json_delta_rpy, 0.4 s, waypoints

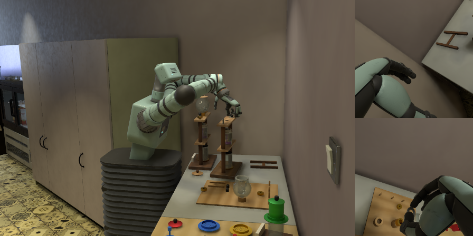R 519 -167 328, 2 0 -100, 84 -54 1, 4, tips 15 26 91, 16 48 92, 6 37 56. L 412 358 284, 0 0 -100, -97 23 0, 69, tips 13 1 104, 18 -80 105, 3 -79 105. Base. Camera 626 -1990 697, -21 96 -20, 98 20 -3

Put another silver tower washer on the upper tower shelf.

{"right": {"position": {"x": -46.4, "y": 48.2, "z": 19.2}, "rotation": {"roll": 0.4, "pitch": 0.5, "yaw": 8.2}, "grip": 0.00, "thumb": {"thumb_x": 0.5, "thumb_y": 3.9, "thumb_z": -1.5}, "index": {"index_x": 0.5, "index_y": -3.5, "index_z": -1.6}, "middle": {"middle_x": 0.0, "middle_y": 0.0, "middle_z": 0.7}}, "left": {"position": {"x": 0.1, "y": 0.5, "z": -0.2}, "rotation": {"roll": 0.1, "pitch": 0.0, "yaw": 0.0}, "thumb": {"thumb_x": 0.1, "thumb_y": -0.3, "thumb_z": 0.0}, "index": {"index_x": 0.0, "index_y": -0.1, "index_z": 0.0}}, "base": {"forward": -0.1, "left": -0.2, "turn_left": 0.0}}
